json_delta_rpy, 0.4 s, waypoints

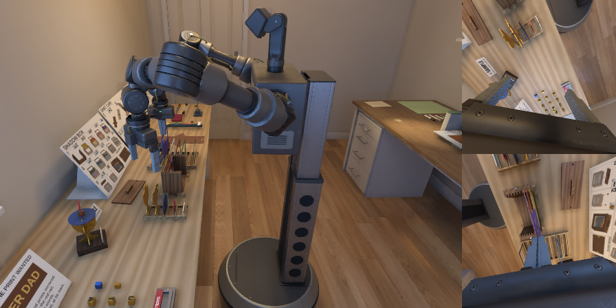R 528 -78 270, 1 0 -100, 100 6 1, 1. L 485 321 339, 0 0 -100, -77 63 1, 110. Base. Camera 187 1109 793, 2 -88 -47, -100 -3 1

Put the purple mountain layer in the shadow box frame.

{"right": {"position": {"x": -32.9, "y": 50.9, "z": -11.4}, "rotation": {"roll": 0.3, "pitch": 0.2, "yaw": 0.1}, "grip": 0.00}, "left": {"position": {"x": 0.0, "y": 0.0, "z": 0.1}}, "base": {"forward": 0.2, "left": 0.0, "turn_left": 0.0}}
